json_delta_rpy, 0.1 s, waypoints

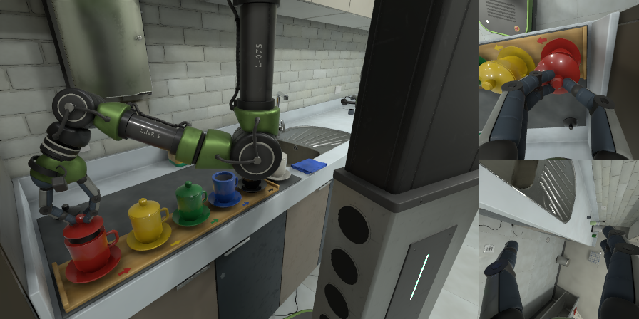R 425 -456 253, 70 -48 -52, 43 -30 85, 126, tips 0 -75 146, 12 74 147, -12 74 147. L 189 581 169, 0 -4 -100, -12 99 -4, 10, tips 0 13 144, 12 -15 146, -12 -13 146. Base. Camera -343 418 482, 85 -35 -39, -39 -92 -1

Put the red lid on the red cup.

{"right": {"position": {"x": -0.2, "y": 0.2, "z": 0.1}, "rotation": {"roll": 0.3, "pitch": 0.2, "yaw": -0.1}, "index": {"index_x": 0.0, "index_y": -0.1, "index_z": 0.0}, "middle": {"middle_x": 0.0, "middle_y": -0.1, "middle_z": 0.0}}, "left": {"position": {"x": 0.5, "y": 1.2, "z": -10.4}, "grip": 0.00, "thumb": {"thumb_x": 0.0, "thumb_y": -10.1, "thumb_z": -4.1}, "index": {"index_x": 0.0, "index_y": 9.3, "index_z": -3.1}, "middle": {"middle_x": 0.0, "middle_y": 7.7, "middle_z": -2.8}}, "base": {"forward": 0.1, "left": 0.0, "turn_left": 0.0}}
